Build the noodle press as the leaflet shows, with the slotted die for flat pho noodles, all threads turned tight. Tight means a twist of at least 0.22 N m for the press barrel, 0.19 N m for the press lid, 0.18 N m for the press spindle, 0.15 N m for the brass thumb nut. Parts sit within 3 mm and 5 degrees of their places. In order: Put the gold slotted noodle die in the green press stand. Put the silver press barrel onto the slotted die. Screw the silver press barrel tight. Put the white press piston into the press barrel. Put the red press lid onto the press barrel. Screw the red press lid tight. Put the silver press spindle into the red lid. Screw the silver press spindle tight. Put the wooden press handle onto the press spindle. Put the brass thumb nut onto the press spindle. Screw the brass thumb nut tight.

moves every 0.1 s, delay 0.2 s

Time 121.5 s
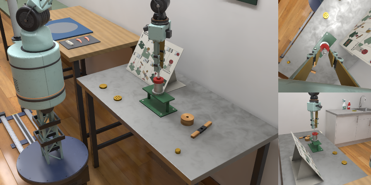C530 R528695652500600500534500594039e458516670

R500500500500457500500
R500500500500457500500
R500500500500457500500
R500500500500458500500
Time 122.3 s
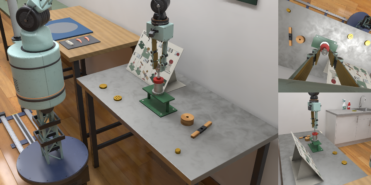C530 R528695652500600500423500564039e458516670

R500501500500458500500
R500500500500457500500
R501500500500457500500
R500500500500457500500
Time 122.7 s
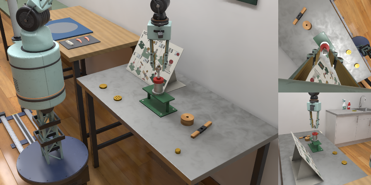C530 R528695652500600500400500507039e458516670

R499500500500458500500
R500500500500458500500
R500500500500457500500
R500500500500460499475
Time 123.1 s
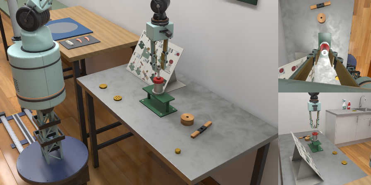C530 R528695652500600500415500448039e459516670

R500500500500473499500
R500500500500487500500
hold
hold
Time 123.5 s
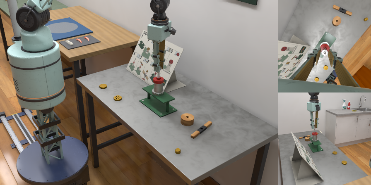C530 R528695652500600500453501412030e458516670

R500500500
R500500500500500500500
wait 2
R500500500500517500500
R500500500500534500500
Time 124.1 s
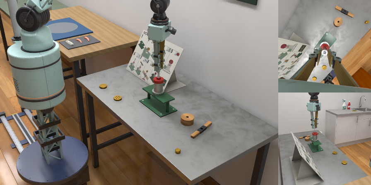C530 R528695652500600500456501410028e458516670

R500500500500543500500
R500500500500543500500
R500500500500543500500
R500500500500543500500
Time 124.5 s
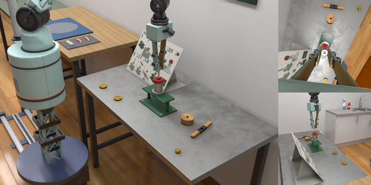C530 R528695652500600500425501433028e458516670

R501500500500542501500
R500500500500542500500
R500500500500543500500
R500500500500543500500
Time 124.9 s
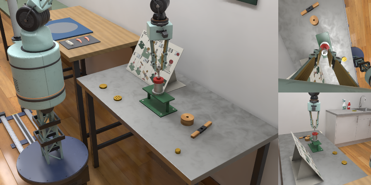C530 R528695652500600500401500489028e459516670

R501500500500543501500
R500500500500543500500
R500500500501543500500
R500500500501543500500
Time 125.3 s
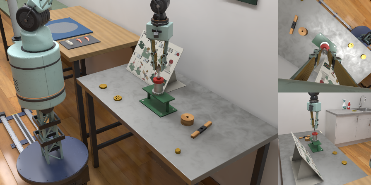C530 R528695652500600500412500548028e459516670

R500500500501543500500
R500500500500543500500
R500500500500542500500
R500500500501542500500
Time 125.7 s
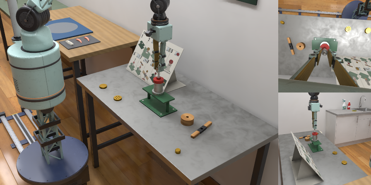C530 R528695652500600500457500590028e459516670

R500500500501543500500
R500500500500543500500
R500500500501543500500
R500500500501543500500
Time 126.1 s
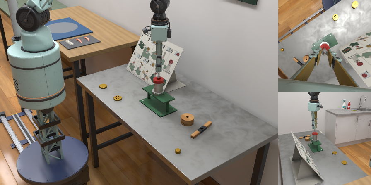C530 R528695652500600500517500599028e459517670

R500500500501543500500
R500500500500543500500
R500500500501542500500
R500500500501543500500
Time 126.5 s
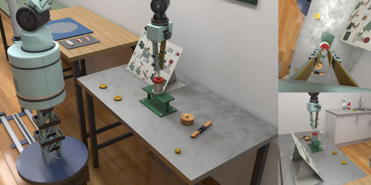C530 R528695652500600500571500570028e459517670

R500500500500543500500
R500500500500543500500
R500500500500542500500
R500500500500542500500
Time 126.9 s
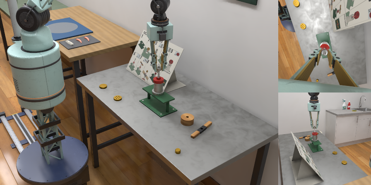C530 R528696652500600500599500516028e459517670

R500500500500543500500
R501500500500543500500
R500500500500543499500
R500500500500543500500
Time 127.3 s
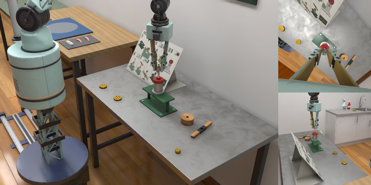C530 R528696652500600500590500456028e459517670

R500500500500543500500
R500500500500542500500
R500500500500542500500
R501500500500540500510
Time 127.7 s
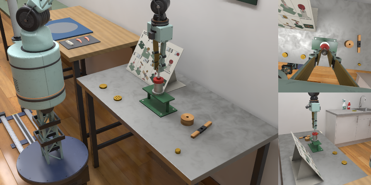C530 R528696652500600500547500412028e459517670

R500500500500528500500
R500500500500513500500
R500500500500504500500
hold
